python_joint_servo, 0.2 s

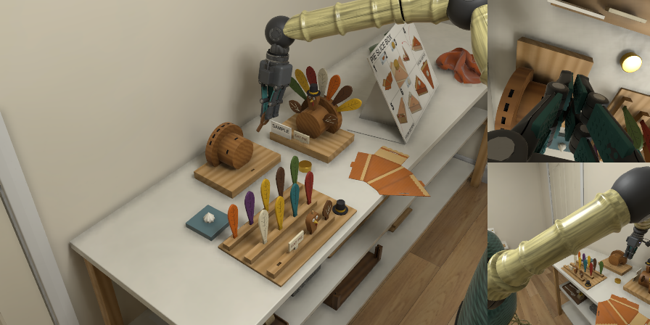R joints 136 43 26 79 -37 -68 107, 834 -452 157, 3 24 -97, -98 18 1, 4. Torso joints 465. Base. Camera 201 707 966, 43 -68 -60, -86 -51 -4
arm.servo_j([2.368, 0.755, 0.452, 1.380, -0.652, -1.189, 1.865])
arm.gripper.move(0.004)
torso.move(0.465)
base.move(0.000, 0.000, 0.000)

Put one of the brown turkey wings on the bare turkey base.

arm.servo_j([2.298, 0.789, 0.490, 1.305, -0.603, -1.182, 1.792])
arm.gripper.move(0.000)
torso.move(0.464)
